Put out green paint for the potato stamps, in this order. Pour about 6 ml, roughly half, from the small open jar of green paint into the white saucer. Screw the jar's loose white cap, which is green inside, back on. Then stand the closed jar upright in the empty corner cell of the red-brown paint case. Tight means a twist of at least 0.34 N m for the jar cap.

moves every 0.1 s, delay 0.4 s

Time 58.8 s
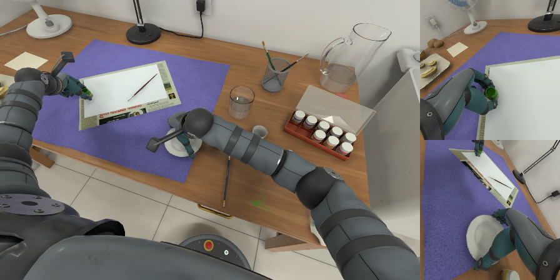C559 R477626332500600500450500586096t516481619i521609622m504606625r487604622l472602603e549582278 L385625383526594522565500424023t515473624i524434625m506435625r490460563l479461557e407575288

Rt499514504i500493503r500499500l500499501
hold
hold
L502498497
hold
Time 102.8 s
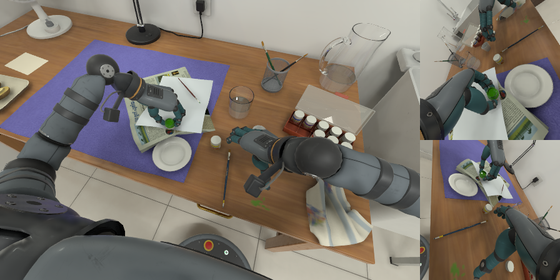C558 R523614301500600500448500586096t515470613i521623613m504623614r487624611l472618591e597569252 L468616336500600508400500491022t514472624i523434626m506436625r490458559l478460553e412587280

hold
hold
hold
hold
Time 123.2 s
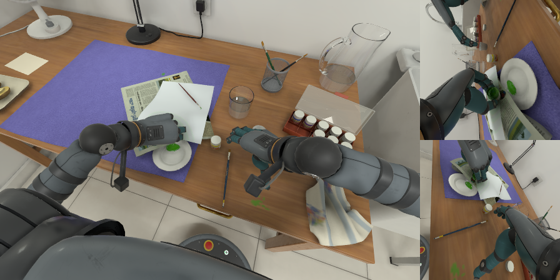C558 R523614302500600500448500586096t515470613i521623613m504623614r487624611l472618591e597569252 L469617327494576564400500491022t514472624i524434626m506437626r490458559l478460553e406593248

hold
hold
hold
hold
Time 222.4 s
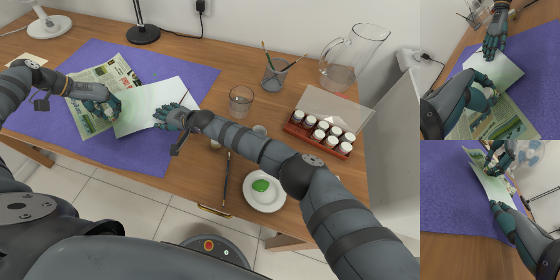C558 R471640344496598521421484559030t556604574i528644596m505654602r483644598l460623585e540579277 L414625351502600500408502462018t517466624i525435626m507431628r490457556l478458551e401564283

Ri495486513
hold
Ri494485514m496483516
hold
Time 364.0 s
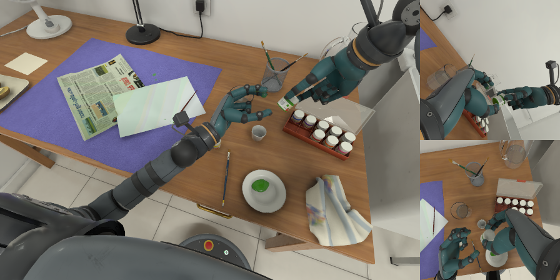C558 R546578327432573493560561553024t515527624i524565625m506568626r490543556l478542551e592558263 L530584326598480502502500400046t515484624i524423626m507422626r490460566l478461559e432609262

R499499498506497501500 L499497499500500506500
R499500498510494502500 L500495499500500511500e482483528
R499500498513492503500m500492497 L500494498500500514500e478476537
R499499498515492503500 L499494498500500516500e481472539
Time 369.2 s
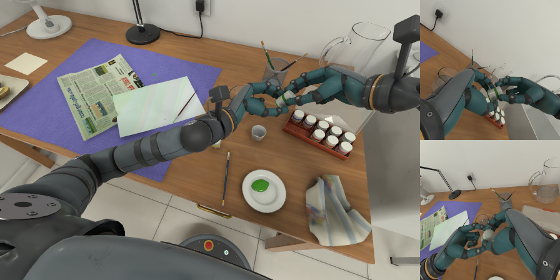C558 R545578326422562511526516595024t515526624i523564625m506567625r490543556l478542551e602572240 L540583326599517501501500400028t515475624i523433625m507432626r490460566l479461560e431597287

Lt501482495i499509498r500500497
Li499509498m500510497r500500497l501499497
Lr500500497
Lr500500497l500500498
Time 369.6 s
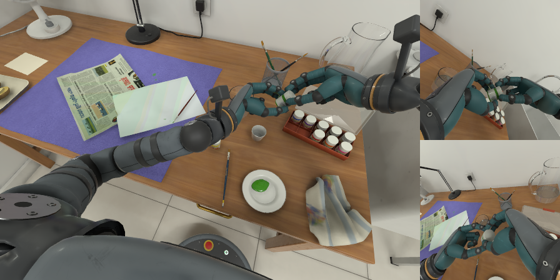C558 R545578326422562511526516595024t515526624i523564625m506566625r490543556l478542551e602572240 L540583326599517501501500400026t515474624i524434625m506433625r490460566l479461559e431597287

Lr500500497l500500498
hold
Lr500499497l500499498
hold
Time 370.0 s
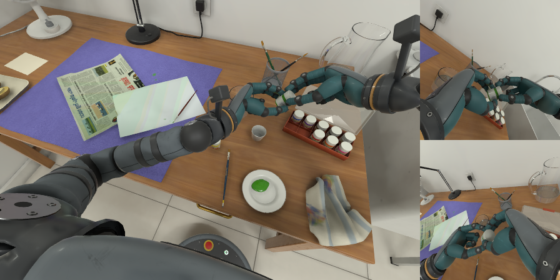C558 R545578326422562511527516595025t515526624i523564625m507567625r490543556l478542551e602572240 L540583326599517501501500400024t515473624i524434625m506433625r490460561l479460555e431597287

hold
Lr499499499l500499499
Rt500510498i500497499m499494498
Rt500503500i500499500m500498500
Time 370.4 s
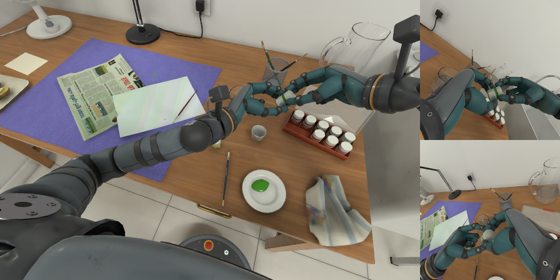C558 R545578326422562511527516595025t515526624i523564625m507567625r490543556l478542551e602572240 L540583326599517501501500400024t515473624i524435625m506433625r490460558l479460553e431597287

Rt500499500i500501500m500501500 Lr500498499
Rt500499500i500502500
Rt500499500i500502500m500502500
Rt500498500i500503500m500503500
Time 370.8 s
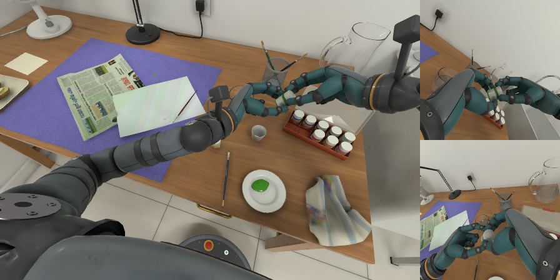C558 R545578326422562511527516595025t515526625i523564625m506567625r490543556l478542551e602572240 L540583326599517501501500400024t515473624i524435625m506433625r490458557l478459551e431597287

Rt500495499i500506500m500506500r500499501l500499501
Rt500494500i500507501m500506500r500499502
Rt500496500i500506501r500498506l501498505
Rm500502500r500499504l501499504
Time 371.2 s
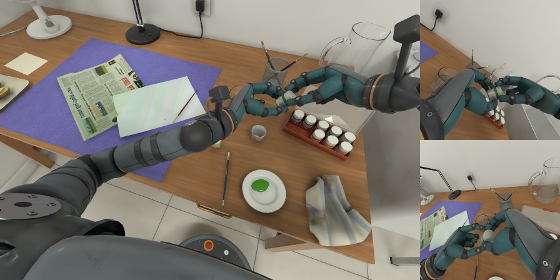C558 R545578326422562511527516595029t515523625i523566625m506568625r490543556l478542551e602572240 L540583326599517501501500400024t515473624i524435625m506434625r490457556l478458551e431597287

Ri500502500r500498504
Rr500498503l500499504
Rr500499503
R499499499498500498500
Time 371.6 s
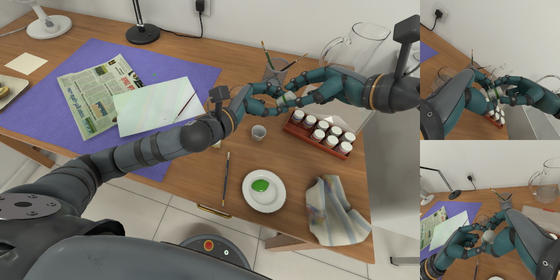C558 R545578326422562511527516595041t515518625i523574625m506575625r490541559l478540553e602572240 L540583326599517501501500400024t515473624i524435625m506434625r490457556l478458551e431597287

R499499499497500495500r500501502l501500501
R499499499494500492500
R499498499492500489500
R499498499492500489500
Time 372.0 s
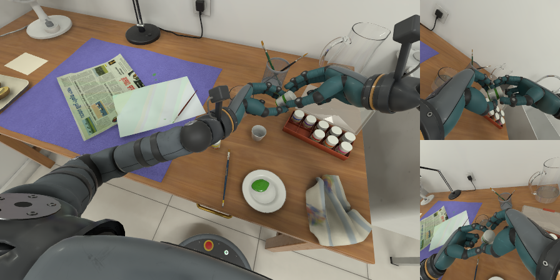C558 R545578326422562511527516595043t515518625i523575625m506576625r490539564l478539558e602572240 L540583326599517501501500400024t515473624i524435625m506434625r490457556l478458551e431597287

R500498499493500490500
R500499499494500492500
R499499499496501495500 Lm500510495
R499499499496504498500
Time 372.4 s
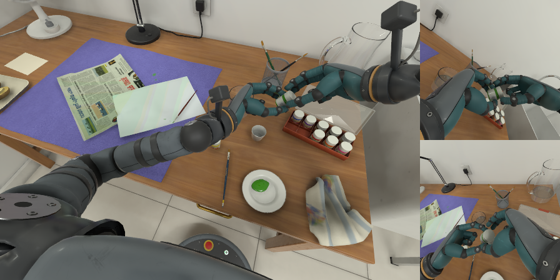C558 R545578326430571505529521593043t515517625i523576625m506576625r490540565l479539559e601568246 L540583326599517501501500400024t515473624i524435625m506434625r490457556l478458551e431597287

R499500499495507499500
R499500499496505500500
hold
hold
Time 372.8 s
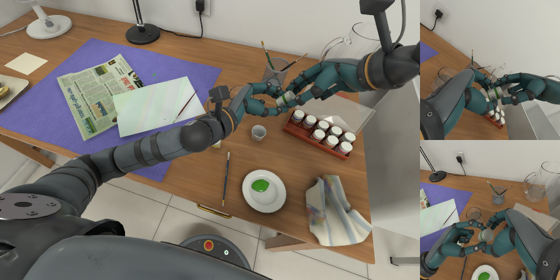C558 R546578325439579499532526591043t515517625i523576625m506576625r490540565l479539559e599564251 L540583326599517501501500400024t515473624i524435625m507434625r490457556l478458551e431597287

R500500499t500506500i500495500m500495500
R500501499
Rt500506500i500495500m500495500
Rt500505500i500495500m500495500
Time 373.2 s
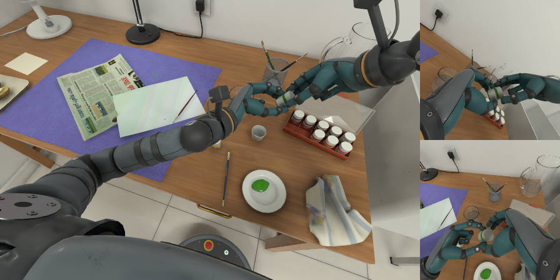C558 R546578325439579499538531587043t515517625i523576625m506576625r490540565l479539559e598563253 L540583326599517501501500400024t515473624i524435625m507434624r490457556l478458551e431597287

Rt500505500i500495500m500495500
Rt500502500i500494500m500495500
Rt500500499i500494500m500499500
Ri500493499
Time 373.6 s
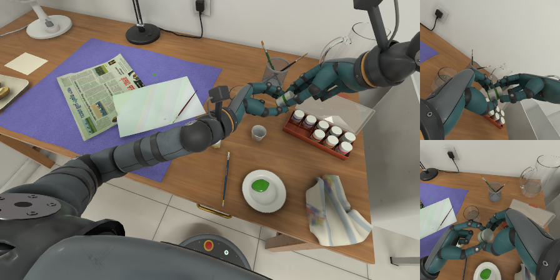C558 R546578325439579499538531587032t515523625i523571625m506571625r490540565l479539559e598563253 L540583326599517501501500400024t515473624i524435625m507434624r490457556l478458551e431597287

Rt501507499i500496499m500497499
Rt501516497i499494498m500493498r500501498l500501499 Lt502481495m499509497
Rt502524494i498490497m500490496r500500497l500500497 Lt503477493i498509497m499511496
Rt503532488i497483494m499485493r500500497 Lt504466486i498515494m499517493
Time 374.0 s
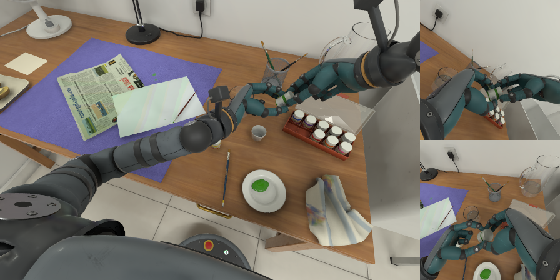C558 R546578325439579499538531587028t515524625i524567626m506567626r490540565l479539559e598563253 L540583326599517501501500400024t515473624i524435625m507434624r490457556l478458551e431597287

Rt504534486i497481493m499483492r500500497l501500497 Lt504464484i498516494m499518492
Rt504535486i497480493m499482492r500500497 Lt504463484i498517494m498519492
Rt504535485r500500497l501501498
Rt504536485i497480493m499482492r500500497l500500498
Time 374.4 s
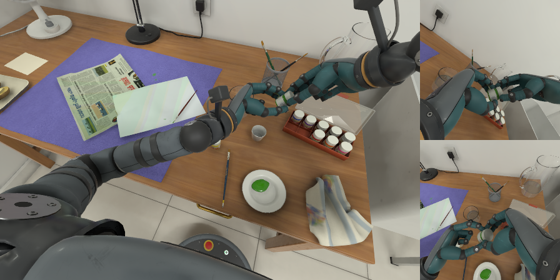C558 R546578325439579499538531587025t515526625i524566626m507566626r490540564l479539558e598563253 L540583326599517501501500400024t515473624i524436625m507434624r490457556l478458551e431597287

Rt504537484l500500498
Ri497479492m500481491r500501498l500501498 Lt503467486i497516495m501517493
Rt504538483 Lt502474491i497512496m501513495l500500499
R499500499i497478492r499501499l500501499
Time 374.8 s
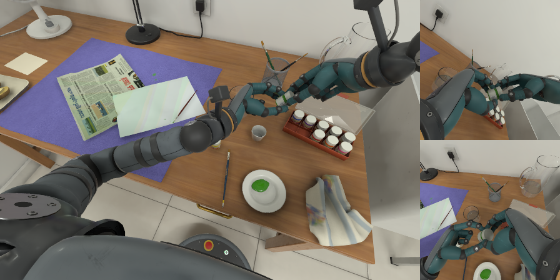C558 R546578325439579499538531587023t515527624i524566626m506565625r490540560l479540555e598563253 L540583326599517501501500400022t516473624i524436625m505435624r490457556l478458551e431597287

Rr499501499
Rl500501499
hold
Rr500501499
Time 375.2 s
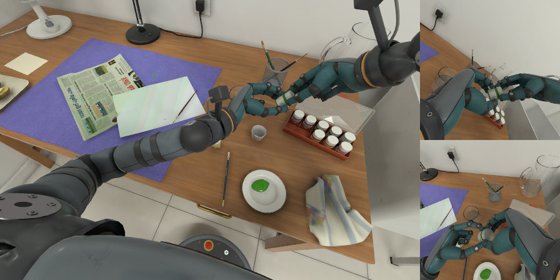C558 R546578325439579499538531587023t515527624i523566626m506565625r491541557l479541552e598563253 L540583326599517501501500400022t516473624i524436625m505435625r490457556l478458551e431597287

L501500499
hold
Lt501472490m501514494
Lt502468487i498515495m500516493
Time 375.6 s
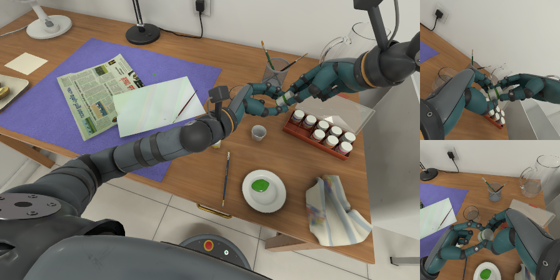C558 R546578325439579499538531587023t515527624i523566626m506565625r490542557l478542551e598563253 L540583326599517501501500400023t516473624i523436625m505435625r490457556l478458550e431597287

Lt502465485i498516494m500518492
R498499499499502500500 Lt502463484i498517494
R498499499496506500500 Lm500518491
R498499499494508500500
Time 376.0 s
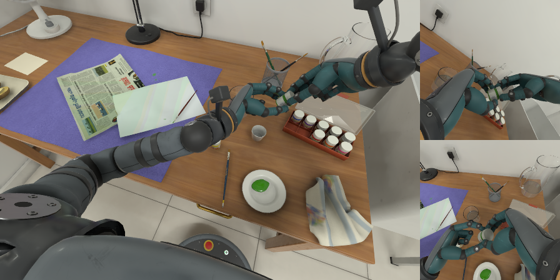C558 R546578325439579499538531587023t515527624i523566626m506565625r490542556l478542551e598563253 L540583326599517501501500400023t516473624i523436625m506435625r490457556l478458550e432597287

R498499499493508500500
R497499499493509500500
R497499499493509499500
R497499499492509500500
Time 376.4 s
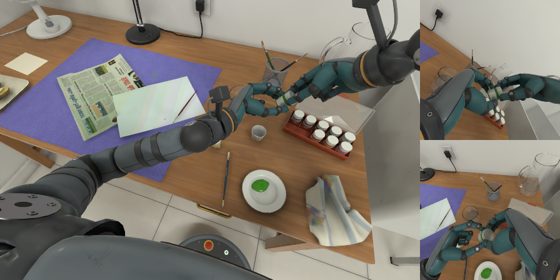C558 R546578325439579499542533585023t514527624i523565626m506565625r490542556l478542551e598562254 L540583326599517501501500400022t516473624i523436625m506435625r490457556l478458550e432597287

R498499499492509500500
R498500499493509500500t512538483i498480492m499478490r500501500
R498500498493509500500
R498499498492509500500
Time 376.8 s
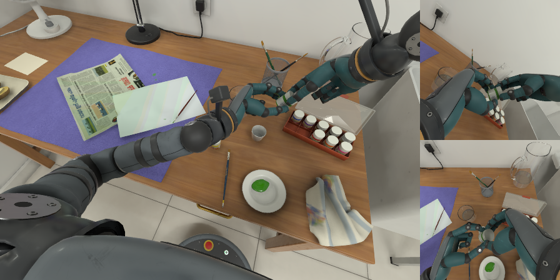C558 R546578325440580499553541574023t510528624i523565625m506567625r490542556l478542551e596560257 L540583325599517501501499400022t516473624i523436625m506435624r490457556l478458550e432597287

R498499498492509500500t515538483i496482493
R498500499493509500500e495492507
R498500499493509500500t517538483m496477490e497486506
R498500498494508500500
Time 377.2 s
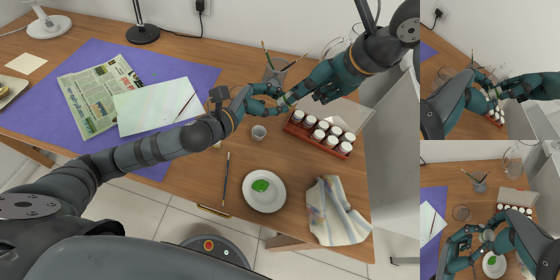C558 R546578326440580499562548562022t508528624i525563625m508567625r490543556l478542551e594558261 L540583325599516501501499400022t516473624i523436625m506435625r490457556l478458550e431597287

Rt518538482i495482493 Lt503462484i498520493m499520492
R500500499501499500500 L500500499500500500500
R500500499t518537483i494480492m502479491
L500499499
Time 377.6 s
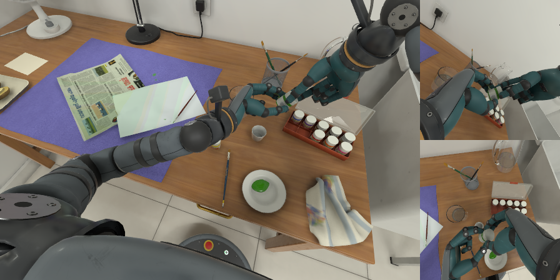C558 R546578326440580499570553548022t507529624i526563625m507568625r490543556l478542551e592554264 L540583325599516500500499400022t517472624i523435625m506435625r490457556l478458550e431597287

hold
Rt515538482i496477491
Lt499465484m499522489
Rt515533486i497480493m503483493 Lt499478492i497514496m500513494
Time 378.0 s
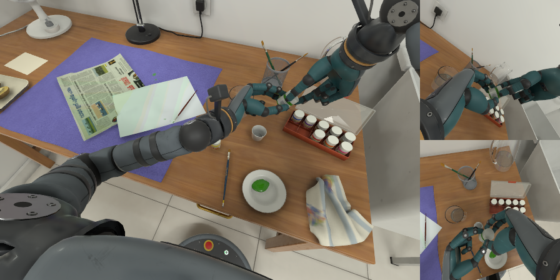C558 R546578326440580500571553547021t511529624i525565625m503565625r490543556l478542551e592553263 L540583325599516499500498400021t520470624i525434626m506434626r490457556l478458550e431596287

Rt514528489i498483494m503486494 Lt500496499i499502499m501502499
Rt512524491i498484495m502488495 Lt499501500i500499500m502498501
Rt505521493i497485495m501490496 Lt498502501m501497501
Rt500519495i497485496m500493498 Lt497503500i500499500m501498500
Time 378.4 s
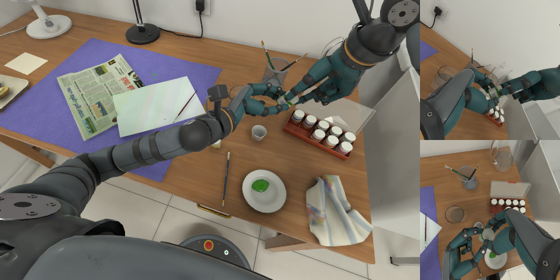C558 R546577326440580499571553547022t513529624i523566626m503565625r490543556l478542551e592553263 L540583325599516499500498400020t521469623i525434626m504435626r490457556l478458550e431596287

Rt495517495i498486496m500496499 Lt499502500i500499500m500498500
Rt494516496i499488497m501498500 Lt497507500i500495499m500493499r500502502l501501502
Rt494515496 Lt496511501i499491499m501490499r500501504l501502505
Ri498487496 Lt496508501i498492499m501494499r500502507l500501504
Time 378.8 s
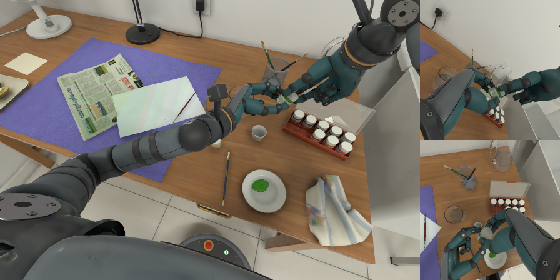C558 R546578325440580499571553546022t525528624i524567626m505562623r490543556l478542551e592553263 L540583325599516500500499400025t522471624i525430626m505432627r490457556l478458550e431596287

Rm500495498 Lt497504500i499498499l500501506
Li500502500r500500503
Lm500501500r500500502
Lr500500502l501500502
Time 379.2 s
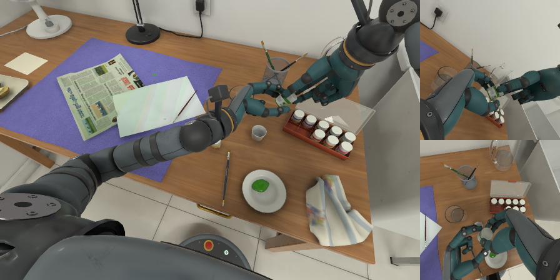C558 R546578326440580499571554546024t520527625i524567626m506564625r490543556l478542551e592553264 L540583325599516500500499400039t519479624i525425626m506425626r490458558l478460553e431596287

Rt499514496i498490497 Lt499500500
Rt498511498i498491498m501496499 Lr500500502
Rt498511497 Lr500501501
Rt499512497
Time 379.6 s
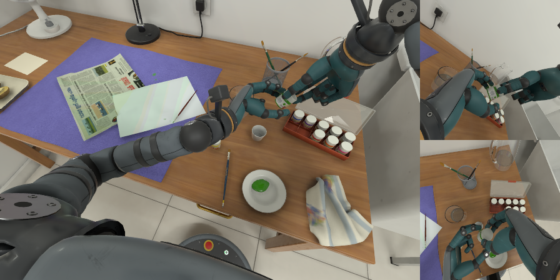C558 R546578326440580499571554546024t518526625i524566625m506564625r490543556l478542551e592554264 L540583325599516500500499400044t516482624i524423625m506423626r490459563l478461558e431596287

hold
hold
hold
hold
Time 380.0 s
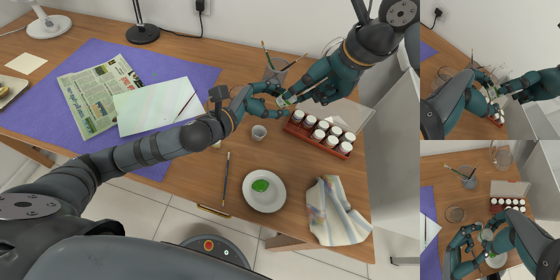C558 R546578326440580499571554546025t516526625i524566626m506565625r490543556l478542551e592554264 L540583325599516500500499400044t515482624i524424625m506424626r490459566l479461560e431596287

hold
hold
L500499500t500499500i500502500m500502500
L500499502t500497500m500502499
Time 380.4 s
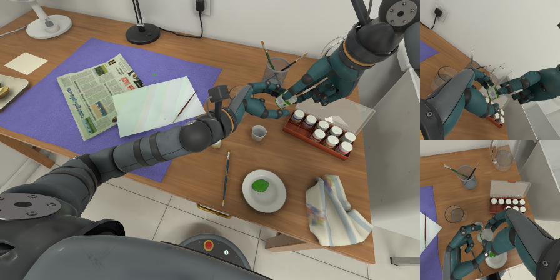C558 R546578326440580499571554546025t515526625i524566626m506565626r490543556l478542551e592554264 L540583325599516500500499400044t515482624i524424625m506424626r490460566l479461560e431596287

Lt501490499i499505500m500505499r500500498l500500498
Lt500496500i500504500m500505500r500500501l500501500
Lt500497500i500505500r500500501l500500501
Lt499498500i500505500m500504500l500500501
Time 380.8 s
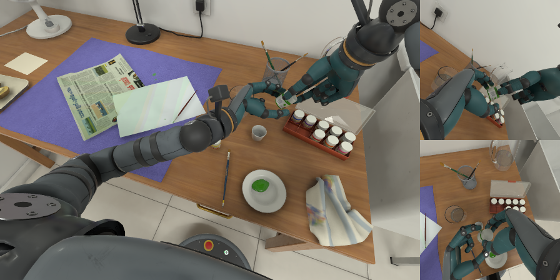C558 R546578326440580499571554546025t515526625i524566626m506565626r490543556l478542551e592554264 L540583325599516500500499400043t515482624i524424625m506424626r490460566l479461560e431596287

Lt500497500i500505500m500505500
Li500505500m500505500
L499500499t500502500i500505500m500505500
Lt500496499i500502499m500502499r500500499
